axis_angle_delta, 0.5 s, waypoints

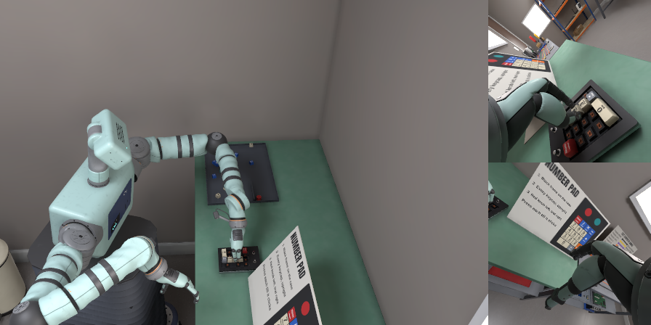R 418 -282 225, 0 0 -100, 100 0 0, 81, tips 13 -10 103, 18 89 104, 3 90 105. L 514 27 38, 2 -6 -100, -30 95 -7, 3, tips 13 -27 104, 13 -47 105, 5 -38 53. Camera 722 -985 1331, -14 76 -63, 98 21 3

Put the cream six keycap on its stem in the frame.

right position: 0.2 0.0 -0.1; rotation: 0.24 0.93 -0.27 0.1; thumb: 0.0 0.0 0.0
left position: 0.1 0.0 -1.0; rotation: 0.62 0.41 -0.67 0.8; gripper: 0.0; thumb: 0.2 -1.8 -0.7; index: 0.4 1.9 -0.9; middle: 0.0 0.0 0.0
